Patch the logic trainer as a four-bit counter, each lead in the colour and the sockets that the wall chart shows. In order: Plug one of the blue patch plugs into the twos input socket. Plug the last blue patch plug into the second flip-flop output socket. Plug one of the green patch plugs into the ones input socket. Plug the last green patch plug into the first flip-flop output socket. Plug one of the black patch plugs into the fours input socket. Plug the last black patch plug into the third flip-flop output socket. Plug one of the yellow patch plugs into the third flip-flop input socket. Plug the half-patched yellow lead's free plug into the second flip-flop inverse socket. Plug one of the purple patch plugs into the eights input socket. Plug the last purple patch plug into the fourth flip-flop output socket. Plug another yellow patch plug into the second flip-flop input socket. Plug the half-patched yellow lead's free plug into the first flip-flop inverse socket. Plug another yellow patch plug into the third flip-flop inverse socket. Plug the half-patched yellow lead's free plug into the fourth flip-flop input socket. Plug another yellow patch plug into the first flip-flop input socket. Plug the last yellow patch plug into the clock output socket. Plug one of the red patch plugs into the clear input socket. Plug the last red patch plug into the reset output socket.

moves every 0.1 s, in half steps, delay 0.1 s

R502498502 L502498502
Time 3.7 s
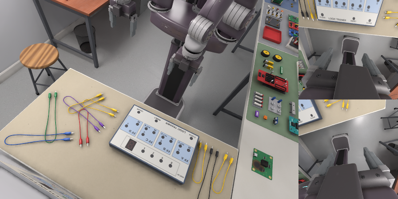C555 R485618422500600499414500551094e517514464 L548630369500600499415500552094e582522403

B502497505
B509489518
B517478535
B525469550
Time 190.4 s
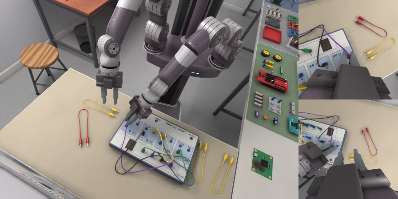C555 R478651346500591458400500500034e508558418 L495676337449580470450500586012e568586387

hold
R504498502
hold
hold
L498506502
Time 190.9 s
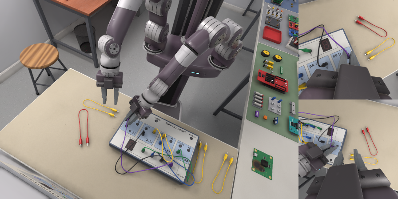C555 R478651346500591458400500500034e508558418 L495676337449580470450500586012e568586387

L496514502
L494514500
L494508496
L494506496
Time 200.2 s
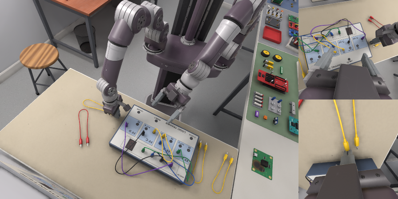C555 R483694353515599494536501593003e494583393 L533653338453581464439500579090e594563399

R500424494486472506500 L604518472500484500500
R498426492480450512500 L588514478500486498500
R494424488472428520500 L564510482500488498500
R492424484466416526500 L542508488500492498500
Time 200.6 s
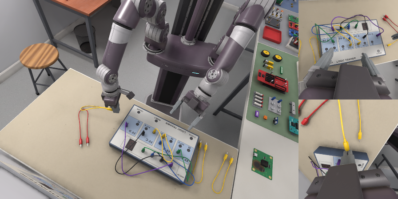C555 R483678352512598485508514599003e499572400 L553657332457581459430500572090e604565401

R490422482464410532500 L522504496
R492422482466408538500 L510500500
R492422480470412544500
R490422478472414548500
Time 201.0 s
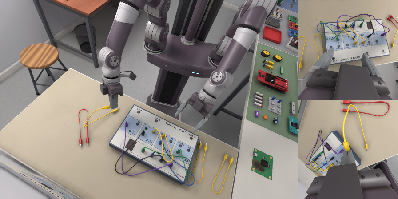C555 R481663348504594467448530580003e505563412 L557658330459581458428500570090e606566401

R488418474470422548500
R488414472468438544500
R486402470464460538500 L500498502
R486394470458480524500
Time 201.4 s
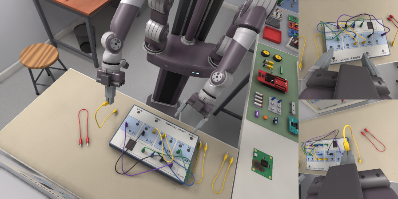C555 R478643342496582444405515528003e511558422 L557658330459581458428500570090e606566401

R488384468452498508500
R490380466448508496500e520494540
R494382466450510488500e514490528
R500396470456506486500e508490518
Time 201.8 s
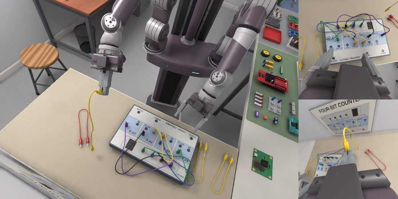C555 R476618335493557418404519522003e516556432 L557658330459581458428500570090e606566401

R508416474464500488500e504492510
R516436478474496490500
R522454482482492492500
R530466484488488492500
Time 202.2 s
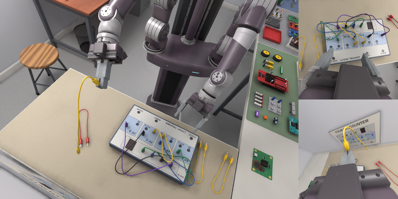C555 R477603330496539408406531517003e517554434 L557658330459581458428500570090e606566401

R542478488494484494500
R552486490498482496500
R562490496500480496500
R570492500500480496500
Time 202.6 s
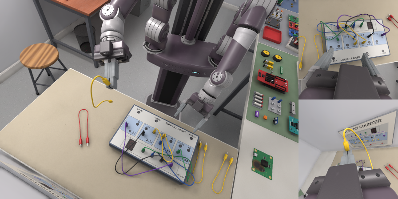C555 R487597326510534406407536504003e517554434 L557658330459581458428500570090e606566401

R578492502498480496500
R584490504498478498500
R588490508498478498500
R592490508496480496500
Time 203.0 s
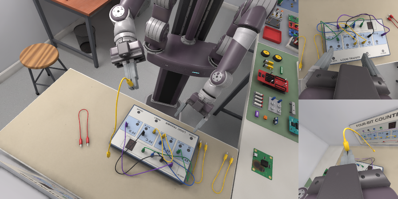C555 R504596327524533409408538489003e520553436 L557658330459581458428500570090e606566401

R594492508496480496500
R596492510494480496500
R596492510494480496500
R592492510494480496500
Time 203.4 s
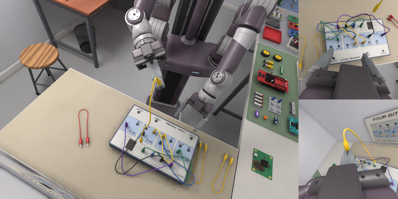C555 R524594328538529412412540475003e524553439 L557658330459581458428500570090e605566401

R582492508494484496500
R570494508496490496500
R560498508498494498500
R550498506
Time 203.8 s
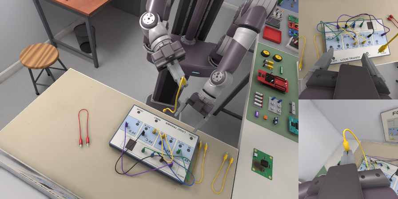C555 R539593329546525415415541466003e526554441 L557658330459581458428500570090e606566401

R544498506
R542500504
R534500504
R524498504
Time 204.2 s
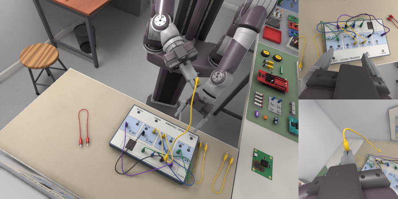C555 R550593330547524415416541465003e526553443 L557658330459581458428500570090e606566401

hold
hold
hold
hold
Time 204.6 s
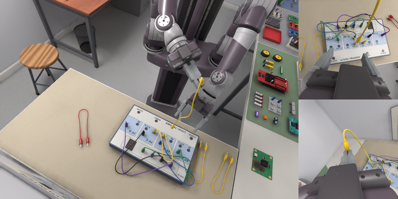C555 R552593330547524415416541465003e527553443 L557658330459581458428500570090e606566401

hold
L500498502
R500498502
hold
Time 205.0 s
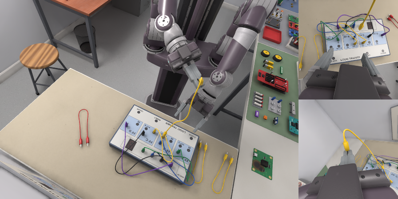C555 R552593330547524415416542465003e527553443 L557658330459581458428500570090e606566401

hold
hold
hold
hold
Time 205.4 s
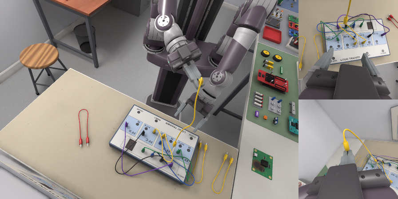C555 R552593330547524415416542465003e527553443 L557658330459581458428500570090e605566401

hold
hold
hold
hold
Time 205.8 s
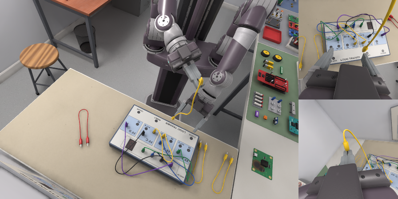C555 R552593330547524415416542465003e527553443 L557658330459581458428500570090e605566401

hold
hold
hold
hold
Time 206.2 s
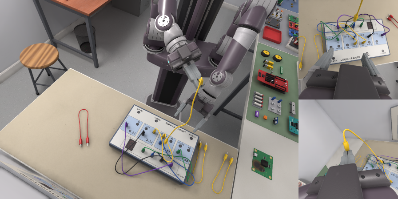C555 R552593330547524415416542465003e527553443 L557658330459581458428500570090e605566401

hold
hold
hold
hold
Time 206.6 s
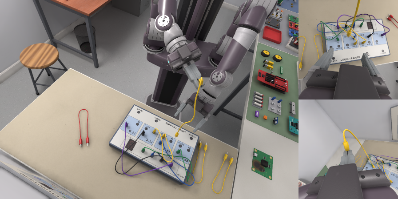C555 R552593330547524415416542465003e527553443 L557658330459581458428500570090e605566401

hold
hold
hold
hold
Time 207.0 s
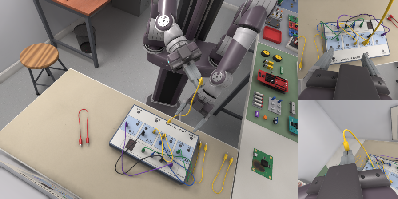C555 R552593330547524415416542465003e527553443 L557658330459581458428500570090e605566401

hold
hold
hold
hold
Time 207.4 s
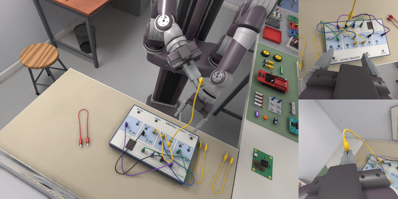C555 R552593330547524415416542465003e527553443 L557658330459581458428500570090e605566401

hold
hold
hold
hold
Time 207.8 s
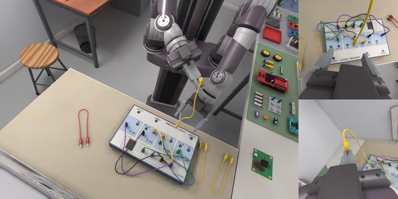C555 R552593330547524415416542465003e527553443 L557658330459581458428500570090e605566401

hold
hold
hold
hold
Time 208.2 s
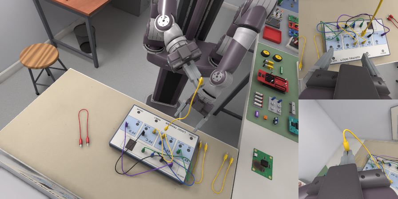C555 R552593330547524415416542465003e527553443 L557658330459581458428500570090e605566401

hold
hold
hold
hold
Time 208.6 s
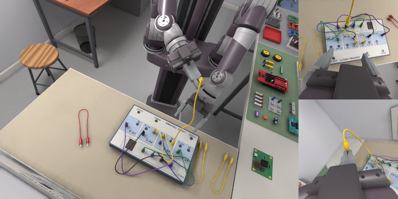C555 R552593330547524415416542465003e527553443 L557658330459581458428500570090e605566401

hold
hold
hold
hold
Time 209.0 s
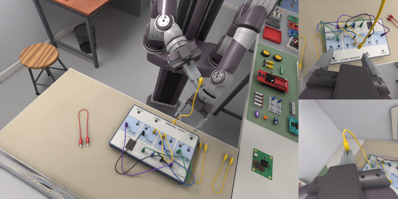C555 R552593330547524415416542465003e527553443 L557658330459581458428500570090e605566401

hold
hold
hold
hold
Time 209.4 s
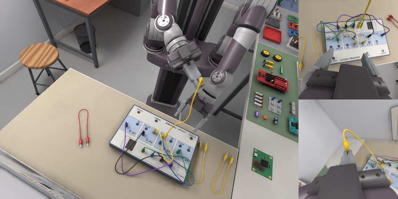C555 R552593330547524415416542465003e527553443 L557658330459581458428500570090e605566401

hold
hold
hold
hold
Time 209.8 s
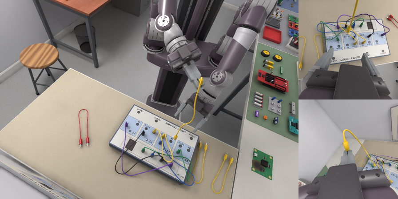C555 R552593330547524415416542465003e527553443 L557658330459581458428500570090e605566401

hold
hold
hold
hold
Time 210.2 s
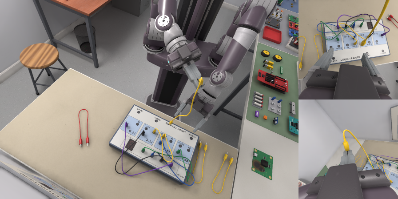C555 R552593330547524415416542465003e527553443 L557658330459581458428500570090e605566401

hold
hold
hold
hold
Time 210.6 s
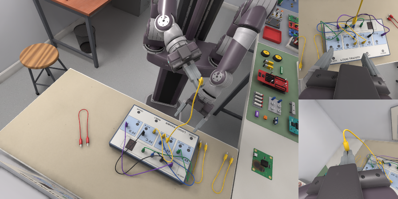C555 R552593330547524415416542465003e527553443 L557658330459581458428500570090e605566401

hold
hold
hold
hold
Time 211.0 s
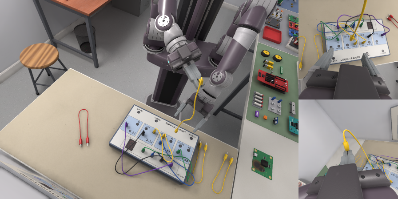C555 R552593330547524415416542465003e527553443 L557658330459581458428500570090e605566401

hold
hold
hold
hold
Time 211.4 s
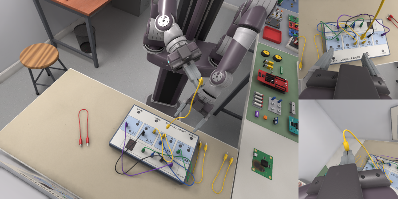C555 R552593330547524415416542465003e527553443 L557658330459581458428500570090e605566401

hold
hold
hold
hold
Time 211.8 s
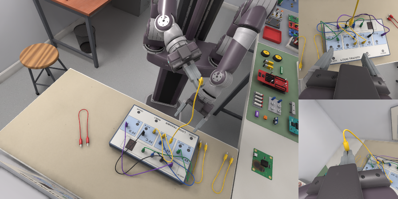C555 R552593330547524415416542465003e527553443 L557658330459581458428500570090e605566401

hold
hold
hold
hold
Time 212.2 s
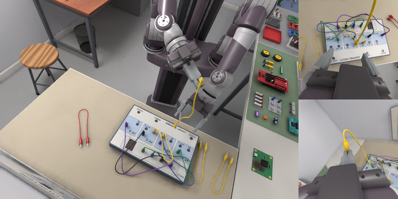C555 R552593330547524415416542465003e527553443 L557658330459581458428500570090e605566401

hold
hold
hold
hold
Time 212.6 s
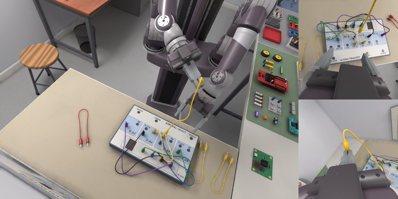C555 R552593330547524415416542465003e527553443 L557658330459581458428500570090e605566401

hold
hold
hold
hold
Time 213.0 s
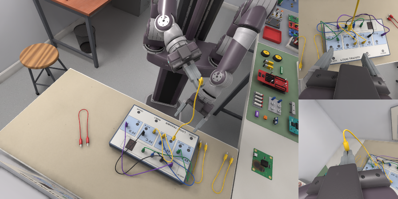C555 R552593330547524415416542465003e527553443 L557658330459581458428500570090e605566401

hold
hold
hold
hold
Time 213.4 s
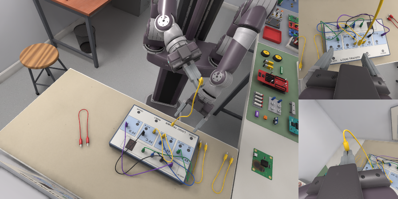C555 R552593330547524415416542465003e527553443 L557658330459581458428500570090e605566401

hold
hold
hold
hold
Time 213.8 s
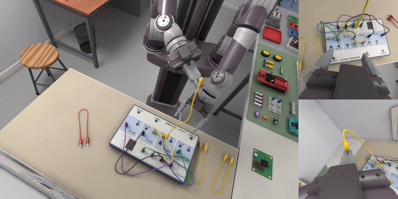C555 R552593330547524415416542465003e527553443 L557658330459581458428500570090e605566401

hold
hold
hold
hold
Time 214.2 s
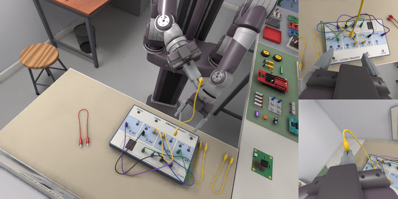C555 R552593330547524415416542465003e527553443 L557658330459581458428500570090e605566401

hold
hold
hold
hold
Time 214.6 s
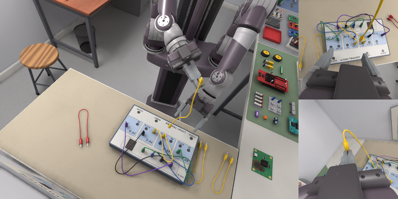C555 R552593330547524415416542465003e527553443 L557658330459581458428500570090e605566401

hold
hold
hold
hold
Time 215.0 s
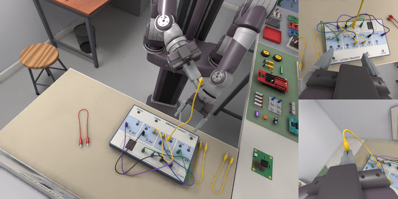C555 R552593330547524415416542465003e527553443 L557658330459581458428500570090e605566401

hold
hold
hold
hold
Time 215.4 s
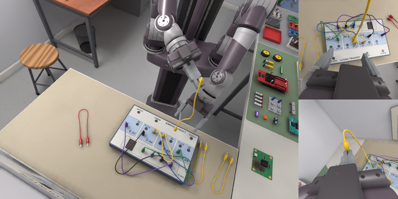C555 R552593330547524415416542465003e527553443 L557658330459581458428500570090e605566401

hold
hold
hold
hold
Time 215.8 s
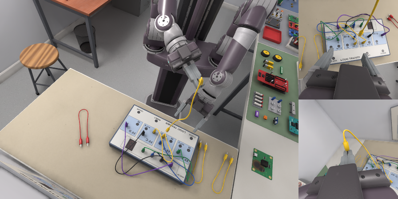C555 R552593330547524415416542465003e527553443 L557658330459581458428500570090e605566401

hold
hold
hold
hold
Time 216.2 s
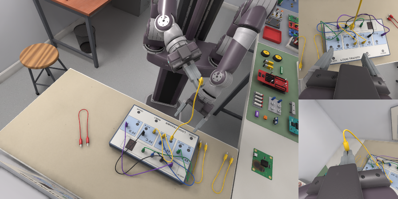C555 R552593330547524415416542465003e527553443 L557658330459581458428500570090e605566401

hold
hold
hold
hold
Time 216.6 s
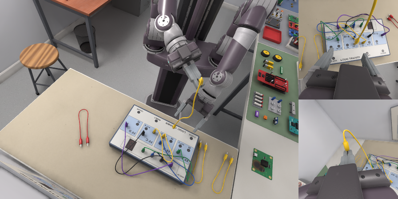C555 R552593330547524415416542465003e527553443 L557658330459581458428500570090e605566401

hold
hold
hold
hold
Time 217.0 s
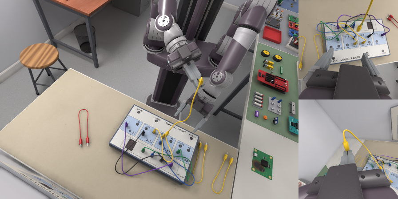C555 R552593330547524415416542465003e527553443 L557658330459581458428500570090e605566401

hold
hold
hold
hold
